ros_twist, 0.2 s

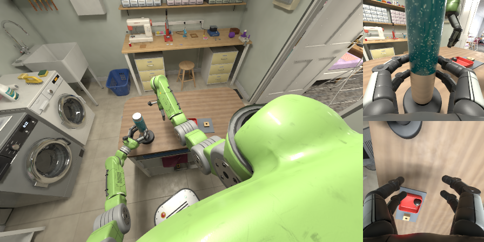R 611 -249 161, 0 0 -100, 97 -23 0, 77, tips 19 -47 146, 18 46 147, -18 46 147, -18 -47 146. L 595 -67 132, 49 -87 0, -87 -49 0, 51, tips 18 33 146, 18 -34 146, -18 -34 146, -18 32 146. Base. Head -34 54. Camera 96 -42 822, 48 -33 -81, -56 -83 0

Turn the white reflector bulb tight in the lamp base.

right_twist: {linear: {x: 0.000, y: 0.000, z: 0.000}, angular: {x: 0.00, y: 0.00, z: 0.00}}
right_gripper: {position: 0.077}
right_thumb: {thumb_x: 0.000, thumb_y: 0.000, thumb_z: 0.000}
right_index: {index_x: 0.000, index_y: 0.000, index_z: 0.000}
right_middle: {middle_x: 0.000, middle_y: 0.000, middle_z: 0.000}
right_ring: {ring_x: 0.000, ring_y: 0.000, ring_z: 0.000}
left_twist: {linear: {x: -0.001, y: -0.002, z: -0.015}, angular: {x: 0.00, y: 0.00, z: 0.00}}
left_gripper: {position: 0.036}
left_thumb: {thumb_x: 0.000, thumb_y: 0.000, thumb_z: 0.000}
left_index: {index_x: 0.000, index_y: 0.000, index_z: 0.000}
left_middle: {middle_x: 0.000, middle_y: 0.000, middle_z: 0.000}
left_ring: {ring_x: 0.000, ring_y: 0.000, ring_z: 0.000}
cmd_vel: {linear: {x: 0.000, y: 0.000}, angular: {z: 0.00}}
head: {pan: 0.00, tilt: 0.00}
